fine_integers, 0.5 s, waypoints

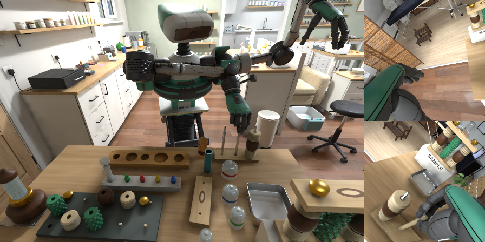R 418 152 147, 4 1 -100, 100 7 4, 0, tips 15 38 124, 24 52 125, 5 54 125, -10 43 56, -22 41 51. L 342 448 431, 0 0 -100, -95 -30 0, 96, tips 15 12 123, 21 -106 124, 4 -106 125, -13 -107 122, -28 -104 102. Base. Camera 949 -157 530, -85 13 -51, 17 99 -2
41762,15235,14693,21216,22863,635,21,1455,3803,12416,2363,5240,12488,544,5407,12474,-1018,4335,5607,-2159,4148,5083,34203,44780,43105,-25280,18616,41,9600,1507,1202,12308,2109,-10566,12423,398,-10620,12530,-1253,-10690,12154,-2813,-10439,10221,0,0,0

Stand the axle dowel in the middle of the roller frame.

41790,15239,14200,21224,22865,628,0,1355,4604,12116,2262,5039,12387,644,5005,12271,-1033,4357,5589,-2149,4149,5116,34209,44757,43111,-25279,18615,43,9600,1506,1202,12308,2109,-10566,12423,398,-10620,12530,-1254,-10691,12154,-2813,-10439,10221,5,7,1
